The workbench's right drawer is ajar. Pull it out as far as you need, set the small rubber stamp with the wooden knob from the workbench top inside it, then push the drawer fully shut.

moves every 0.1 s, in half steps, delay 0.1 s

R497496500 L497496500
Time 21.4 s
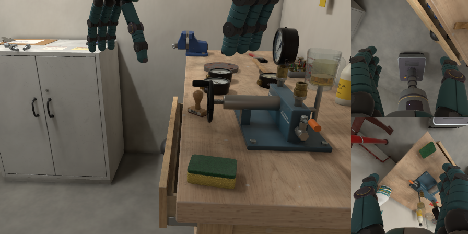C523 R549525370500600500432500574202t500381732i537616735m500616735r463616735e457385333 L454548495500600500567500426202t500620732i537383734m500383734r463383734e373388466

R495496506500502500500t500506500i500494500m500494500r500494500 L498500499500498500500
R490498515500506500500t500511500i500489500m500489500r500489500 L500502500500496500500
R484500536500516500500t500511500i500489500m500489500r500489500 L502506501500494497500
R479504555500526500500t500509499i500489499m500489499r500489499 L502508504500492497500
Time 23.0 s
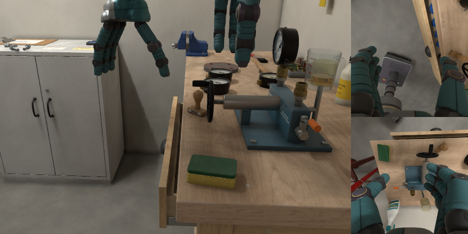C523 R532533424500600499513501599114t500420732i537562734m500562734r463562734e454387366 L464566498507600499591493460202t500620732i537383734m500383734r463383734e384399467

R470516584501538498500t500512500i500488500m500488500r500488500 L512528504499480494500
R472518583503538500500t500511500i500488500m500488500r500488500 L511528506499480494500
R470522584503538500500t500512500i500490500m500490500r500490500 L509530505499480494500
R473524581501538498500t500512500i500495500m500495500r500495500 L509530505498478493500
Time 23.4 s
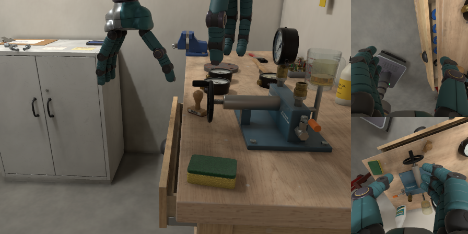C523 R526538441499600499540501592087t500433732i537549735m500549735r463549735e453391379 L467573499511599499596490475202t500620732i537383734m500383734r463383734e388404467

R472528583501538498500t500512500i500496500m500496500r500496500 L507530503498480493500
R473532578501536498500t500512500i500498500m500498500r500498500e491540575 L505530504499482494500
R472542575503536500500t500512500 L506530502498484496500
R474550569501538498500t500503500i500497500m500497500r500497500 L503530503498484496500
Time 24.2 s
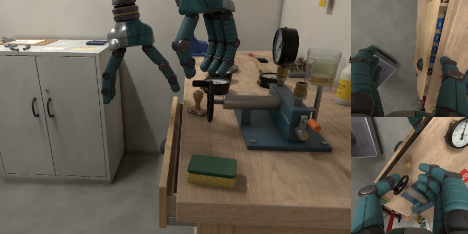C523 R518559466499600499579501561061t500454731i537543734m500543734r463543734e449407404 L470585500516599499599484495202t500620732i537383734m500383734r463383734e392412469

R498522499 L498510499
R497508497
Ri500501500m500501500r500501500
hold
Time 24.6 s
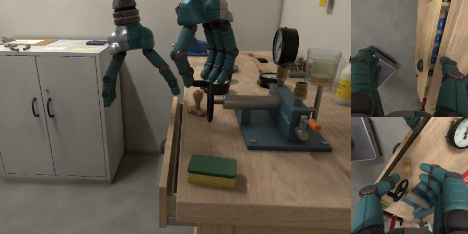C523 R518562467500600500580500560063t500453732i537545735m500545735r463545735e450409405 L470587500515599499599485495202t500620732i537383734m500383734r463383734e393413470

hold
R498496499
hold
R497492497 L496494499
hold
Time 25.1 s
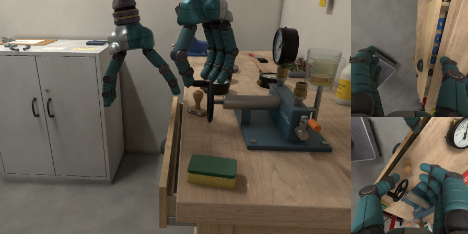C523 R518562467500600500580500561064t500453732i537545735m500545735r463545735e450408405 L470587500515599499599484495202t500620732i537383734m500383734r463383734e393413470

hold
hold
hold
R497506500t500503500i500497500m500497500r500497500 L498508499
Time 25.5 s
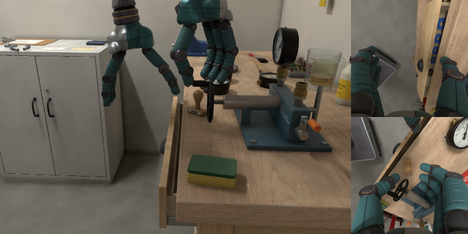C523 R518562466500600500580500561064t500453732i537545735m500545735r463545735e450408404 L470587500516599499599484495202t500620732i537383734m500383734r463383734e392413470

R494516501t500505500i500495500m500495500r500495500 L498518499
R490532500t500505500i500495500m500495500r500495500 L500536500
R490544500t500505500i500495500m500495500r500495500 L506548502
R490548500i500498500m500498500r500498500 L513552500
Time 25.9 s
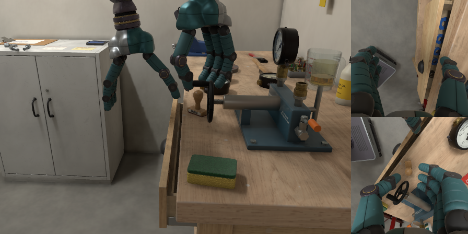C523 R516568467500600500580500561054t500458732i537540735m500540735r463540735e451411406 L470594500515599499599485495202t500620732i537383734m500383734r463383734e395418471

R491544498t500511498i500494499m500494499r500494499 L521548499
R494530498t500503500i500498500m500498500r500498500 L518542497
R494520495t500510498i500494499m500494499r500494499 L510542498
R497508497t500497500i500500501m500500501r500500501 L506542499
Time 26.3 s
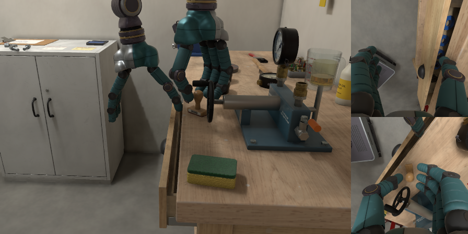C523 R515576466500600500580500561043t500464731i537536734m500536734r463536734e452415408 L473604500515599499599485495202t500616733i537383734m500383734r463383734e399427472

Ri500501500m500501500r500501500 L503542500t500504498
Rt500495501 L500534497t500505498
Ri500501500m500501500r500501500 L498534499t500507497
L500520497
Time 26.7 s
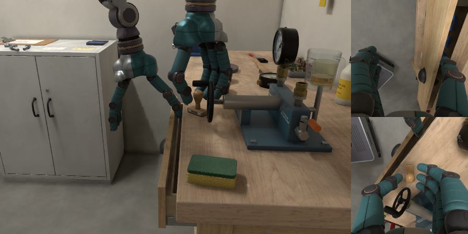C523 R515576466500600500580500561046t500462731i537536734m500536734r463536734e453416408 L474611500518598499598482495202t500619732i537383734m500383734r463383734e400433474

hold
hold
Lt500502500
hold
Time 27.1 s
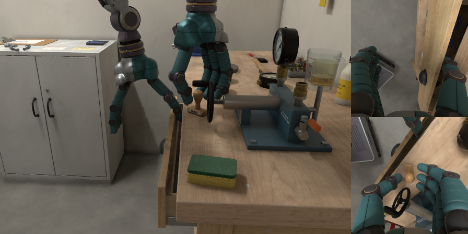C523 R515576466500600500580500561047t500461732i537536735m500536735r463536735e453415408 L473612500517599499598483495202t500621731i537383734m500383734r463383734e401433473

Lt500501500
L498498499
hold
R494496501 Lt500499500
R497496500
hold
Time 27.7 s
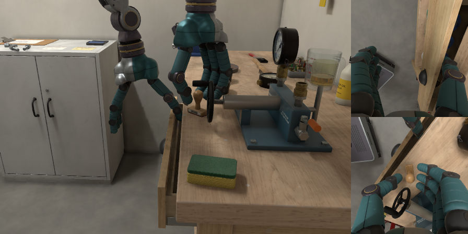C523 R515576467500600500580500561047t500461732i537536735m500536735r463536735e452415408 L474612500517599499598483495202t500621731i537383734m500383734r463383734e401433473

hold
Rt500505500i500494500m500494500r500494500
Rt500511500i500489500m500489500r500489500
Rt500511500i500488500m500488500r500488500 Lt500499501
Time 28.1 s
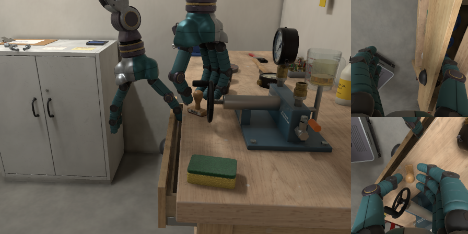C523 R515576466500600500580500561038t500465732i537532735m500532735r463532735e452415408 L474612500516599499599483495202t500620731i537383734m500383734r463383734e401434473

Rt500511500i500488500m500488500r500488500
Rt500501500i500499500m500499500r500499500
Rt500502499i500500499m500499499r500500499 Lt500498501
Rt500504498i500501499m500497498r500501499
hold
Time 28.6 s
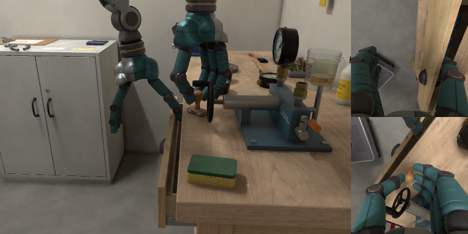C523 R515576466500600500580500561027t500471732i537524734m500526735r463524734e452415408 L474612500516599499599484495202t500620732i537383734m500383734r463383734e401433473

R497490500t500505499i500498500m500495499r500498500 L493500499
R496478499 L484500500
R496460499t500504499 L470498502
R492442501t500504499i500498500m500493498r500498500 L455498502t500496501
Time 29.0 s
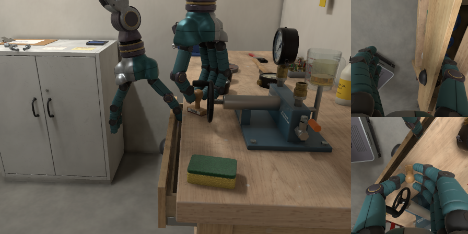C523 R515574466500600500580500561025t500473731i537523734m500527735r463523734e452413407 L473612500516599499599484495202t500623731i537383734m500383734r463383734e401433473

R478436505500498500500 L436498502
R457440512498494499500 L422498504t500492503
R435462519497484500500t500505499 L411496505t500491504
R417490526497474500500 L400496506t500490504
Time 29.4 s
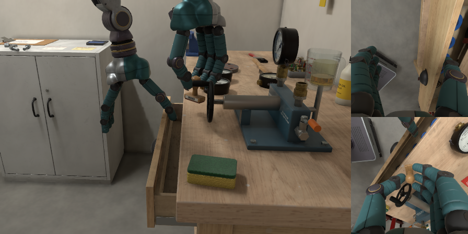C523 R510563468501600501578499563025t500473731i537521734m500527735r463521734e446404405 L462612501516599500599484495202t500624730i537383734m500383734r463383734e396428476

R405516521497468500500 L400496506t500490504
R404526510500468500500 L411498505t500489504
R413522486500468500500 L432498504
R428516459499470502500 L455498502t500492503
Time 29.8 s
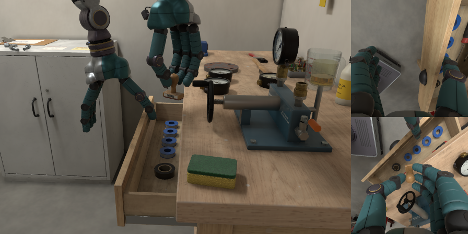C523 R492566471501600500562499578024t500474732i537521734m500527735r463521734e440400407 L445611502517599500598483494202t500619732i537383734m500383734r463383734e389423483

R447510429499468502500 L472498500
R466504405500466503500
R477502389499464504500 Lt500495503
R483502381499462504500
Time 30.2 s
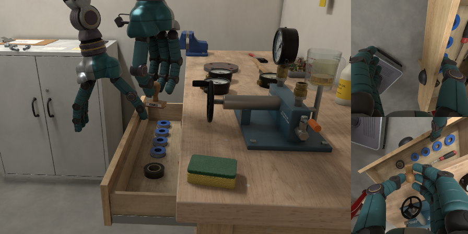C523 R482569456502600501542499591024t500474732i537521734m500527735r463521734e441392397 L441611502517599499598483495202t500618732i537383734m500383734r463383734e387422484

R488510385497462503500
R496520388497464503500 Lt500495502
R500538408496468502500
R504556431497474500500i500499500m500492498r500499500
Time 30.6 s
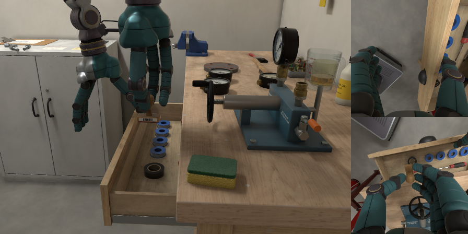C523 R480572434501600501516499599024t500474732i537521734m500527735r463521734e447389385 L441611502516599499598484495202t500618733i537383734m500383734r463383734e387422484

R500560462497482500500 Lt500496502
R500548482 L493500502t500496501
R497526495
R496508499 Lt500496501
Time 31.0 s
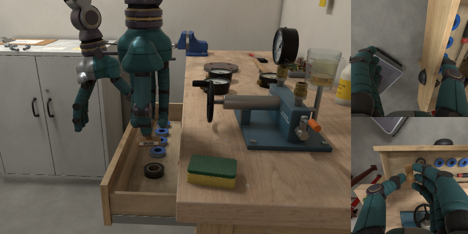C523 R481584426500600500505500600024t500474732i537520734m500527736r463520734e452395387 L441611502516599499599484495202t500618733i537383734m500383734r463383734e387422484

Lt500497501
R497494500500500500500
R498496499
L496498499
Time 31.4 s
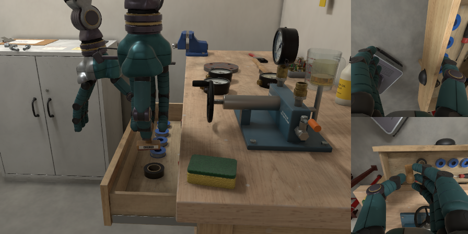C523 R481584426500600500505500600024t500474732i537520734m500527736r463520734e452396387 L441612502516599499599484495202t500619732i537383734m500383734r463383734e388422484

R497502500 L496490499t500497502
R497512500 L497478500
R498530499 L494458501e487476500
R498552499 L492442501t500497501
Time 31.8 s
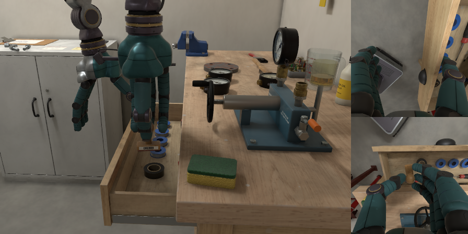C523 R481586426500600500505500600024t500474732i537520734m500527736r463520734e454398389 L441609502516599499599484495202t500618733i537383734m500383734r463383734e386419483

R498570499 L476444501t500499500
R497582497 L449462502t500502499
R500582497 L428486503t500503498
R498574499 L422506504
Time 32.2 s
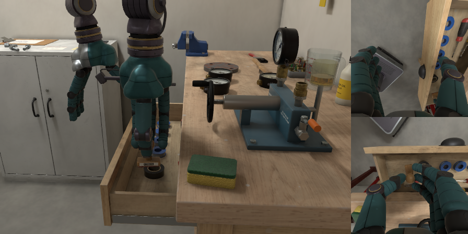C523 R481602426499600499505501600024t500474732i537520734m500527736r463520734e459411396 L434600502516599500599484495202t500617733i537383735m500383735r463383735e380410484

R497558500 L439532502t500502499
R498542499m500491497 L466560501
R498528499 L490584500
R500520497 L501594498
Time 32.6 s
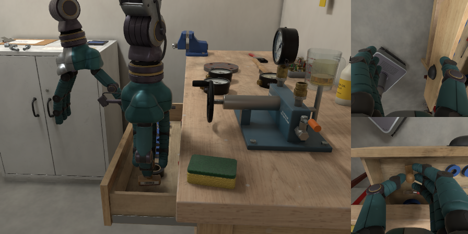C523 R481614426500600500505500600024t500474732i537520734m500527735r463520734e461420400 L425609502516599499599484495202t500620732i537383734m500383735r463383735e379419490

R500510500 L504582498
L501556498
L500526497
L498506499
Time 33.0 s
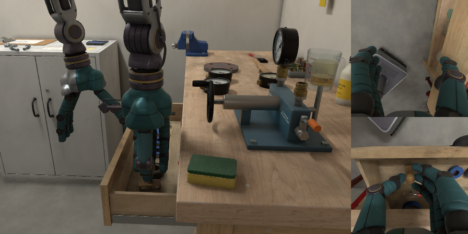C523 R481616426500600500505500600023t500474732i537520734m500526735r463520734e462421401 L425624503515599499599485495202t500620732i537383735m500383735r463383735e383431493

hold
hold
hold
hold
hold
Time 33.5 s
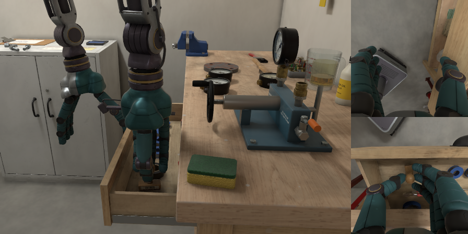C523 R481616426500600500505500600023t500474732i537520734m500526735r463520734e462421401 L425625502516599499599484495202t500620732i537383735m500383735r463383735e383431493

R501498498
hold
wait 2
R498496499t500502499m500496499
R498494499t500501500m500499500
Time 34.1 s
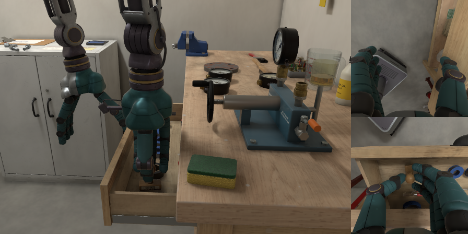C523 R481616426500600500505500600023t500474732i537520734m500526735r463520734e462421401 L425625502516599499599484495202t500620732i537383735m500383735r463383735e383431493

Rt500499500i500501500m500501500r500501500
R498494499t500498500i500502500m500502500r500502500
R498494499t500497500i500503500m500502500r500503500
R497492500t500497500i500504500m500503500r500504500
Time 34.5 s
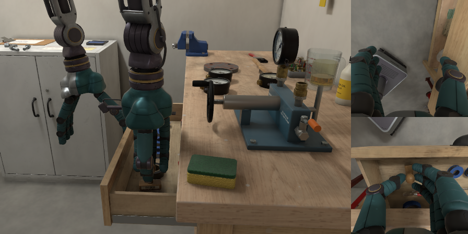C523 R481616426500600500505500600027t500472732i537521734m500528735r463521734e462421401 L425625502516599499599484495202t500620732i537383735m500383735r463383735e383431493

R497484500t500492500i500511500m500507499r500511500
R498470499t500490500i500513501m500508499r500513501
R498446499t500492500
R497424497m500503500 L500498500
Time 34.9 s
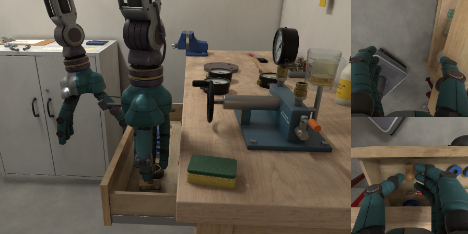C523 R481612426500600500505500600042t500464732i537532734m500535735r463532734e460416399 L425625503516599499599484495202t500620732i537383735m500383735r463383735e383431493

R492404501 L511496499
R487396500 L524498496
R483400502i500501500r500501500 L542500496501500496500
R483412499 L555506496500500490500
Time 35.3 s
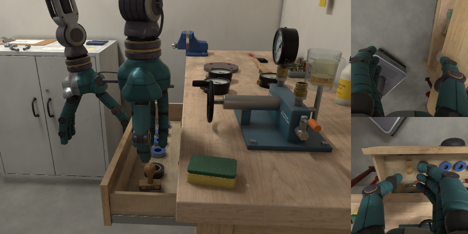C523 R480593426501600501505499600046t500461732i537535735m500536735r463535735e454399391 L428625502515599499599484495202t500618732i537383735m500383735r463383735e385432492

R486436501 L579512498500500482500
R492460501e485480490 L595520497499500476500t500508497
R496484499 L602526495498500470500t500510496
R498494499 L602528495500500469500t500511496
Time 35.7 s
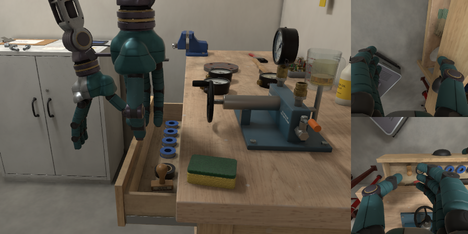C523 R477582426501600501505499600047t500461732i537536735m500536735r463536735e449393388 L444629502528596498596472495201t500613734i537383735m500383735r463383735e381442499

L599526493499500466500t500512495
L599524493499498466500t500511495e453600555
L595522495499500466500t500511495e451610551
L593520493498500467500t500511495e452614543
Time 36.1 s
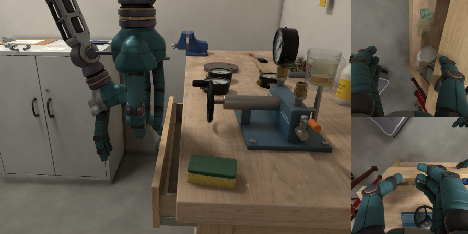C523 R477581426500600500505500600047t500461732i537536735m500536735r463536735e449393387 L464635501546589498589454495202t500616733i537383735m500383735r463383735e375459507

R500498497 L585514494497500475500t500511496
L579506495498500483500t500510496
R500496497 L573498495
L565496493t500508497
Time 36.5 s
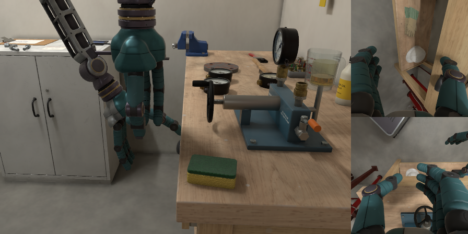C523 R477582426500600500505500600047t500461732i537536735m500536735r463536735e449393387 L482638500558581497581442496202t500621731i537383735m500383735r463383735e373473509

L546494494t500507497
R498498499 L529496496t500505498
L521498496t500499500
L523498498
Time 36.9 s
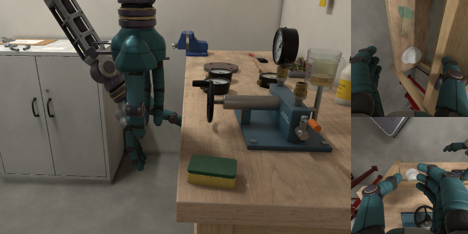C523 R477581426500600500505500600047t500461732i537536735m500536735r463536735e449393387 L490638500560580497580440496202t500622731i537383735m500383735r463383735e374476508

L521500496t500502499
R501498498
Lt500508497
hold
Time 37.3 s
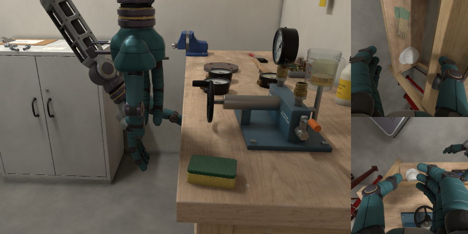C523 R477581426500600500505500600047t500461732i537536735m500536735r463536735e449393387 L492637500563577497577437495202t500614734i537383735m500383735r463383735e372479509

Lt500511496
Lt500512495
Lt500514495
Rt500495500i500505500m500505500r500505500 L505504497t500515494
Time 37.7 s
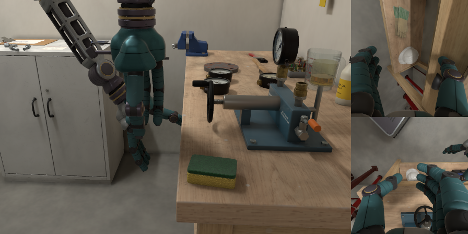C523 R477581426500600500505500600047t500461732i537536735m500536735r463536735e449393387 L492637500564577497577436496202t500614734i537383735m500383735r463383735e372479510

Rt500489500i500511500m500511500r500511500 L494502498t500516494
Rt500484500i500516500m500515500r500516500 L477496500t500515493
Rt500482500i500517500m500517500r500518500 L450488501t500514493
L422482501501500508500
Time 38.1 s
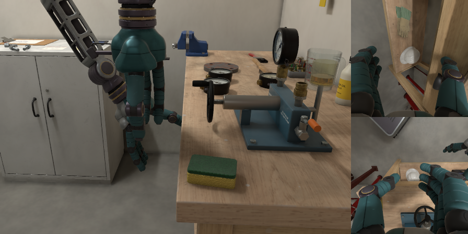C523 R478582426500600500505500600075t500447732i537551735m500551735r463551735e449393387 L488637500561579497579439496202t500627729i537383735m500383735r463383735e373474510

R497496497 L399480503t500496502
Ri500503500r500502500 L398480505t500491504e449466531
L404484504t500490504
L425488501
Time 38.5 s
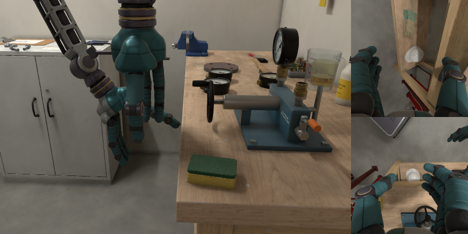C523 R477582426500600500505500600089t500440732i537557735m500557735r463558735e449393387 L469633501560580498580440496202t500622731i537383735m500383735r463383735e363466515

L449492500
L472494500t500499501
hold
hold
